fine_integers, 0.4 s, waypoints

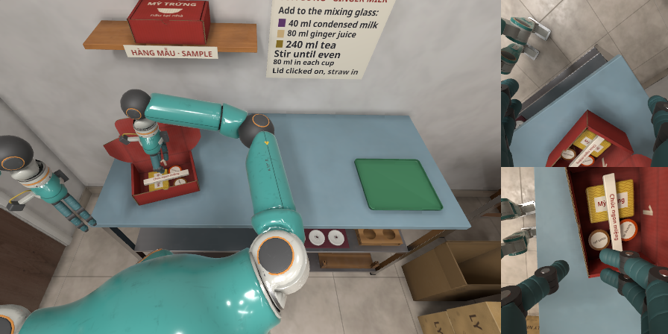R 489 -13 202, 1 1 -100, 99 -13 1, 31, tips 0 -25 146, 12 23 146, -12 24 147. L 394 231 205, -1 0 -100, 84 54 -1, 126, tips 0 75 146, 12 -74 146, -12 -74 147. Base. Camera -47 -132 833, 57 -19 -80, -29 -96 2
48926,-1313,20159,-23614,-20675,-208,3098,0,-2460,14586,1152,2319,14624,-1152,2376,14694,39370,23076,20459,-15006,-27521,88,12610,0,7526,14558,1151,-7382,14644,-1152,-7405,14673,0,0,0

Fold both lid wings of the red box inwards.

49499,-4976,21745,-18505,-25345,-191,3895,0,-2860,14586,1152,2719,14724,-1152,2776,14694,42759,22382,21092,-16151,-27338,731,10525,0,6076,14555,1151,-5767,14633,-1152,-5918,14667,7,-11,-1
